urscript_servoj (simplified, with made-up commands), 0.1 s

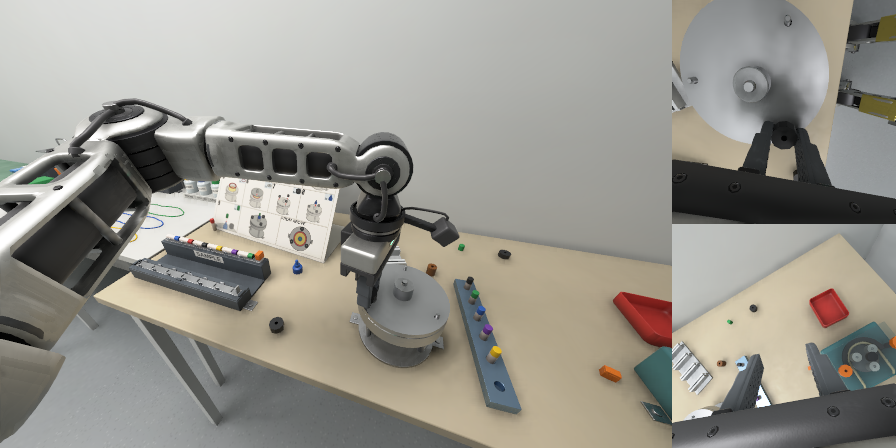R joints 126 63 -89 109 -93 97 61, 461 -311 315, 56 -12 -82, -29 -96 -5, 50. L joints 107 27 -96 108 -75 87 159, 381 59 121, 0 0 -100, -98 19 0, 26. Torso joints 309. Base. Head 19 32. Camera 125 29 405, 81 27 -52, 32 -95 0
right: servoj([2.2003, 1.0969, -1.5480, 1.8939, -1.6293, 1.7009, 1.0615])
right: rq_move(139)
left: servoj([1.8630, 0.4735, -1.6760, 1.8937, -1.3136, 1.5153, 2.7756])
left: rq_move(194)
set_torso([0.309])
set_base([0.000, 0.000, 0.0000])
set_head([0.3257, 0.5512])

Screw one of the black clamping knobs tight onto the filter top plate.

right: servoj([2.1994, 1.0970, -1.5484, 1.8928, -1.6297, 1.7000, 1.0607])
left: servoj([1.8544, 0.4704, -1.6676, 1.8865, -1.3188, 1.5228, 2.6781])
left: rq_move(254)
set_base([0.000, 0.000, -0.0001])
